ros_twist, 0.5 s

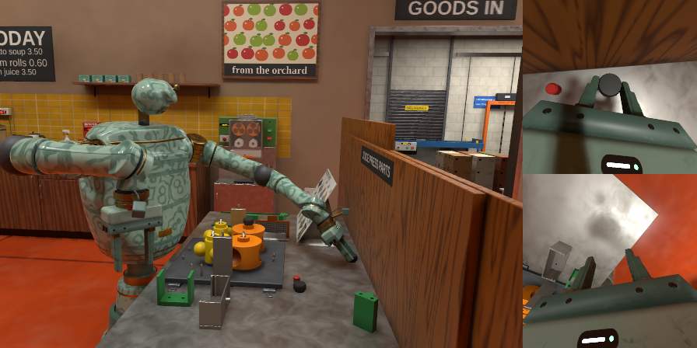R 521 -405 1100, 0 -1 -100, -25 -97 1, 54. L 703 360 912, 65 16 -74, 21 -98 -2, 38. Base. Camera 1160 -867 1418, -56 81 -17, 82 57 2

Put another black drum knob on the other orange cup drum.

right_twist: {linear: {x: 0.000, y: 0.000, z: 0.000}, angular: {x: 0.00, y: 0.00, z: 0.00}}
right_gripper: {position: 0.054}
left_twist: {linear: {x: -0.080, y: -0.081, z: 0.197}, angular: {x: -0.02, y: 0.02, z: -0.81}}
left_gripper: {position: 0.028}
cmd_vel: {linear: {x: 0.000, y: 0.000}, angular: {z: 0.000}}
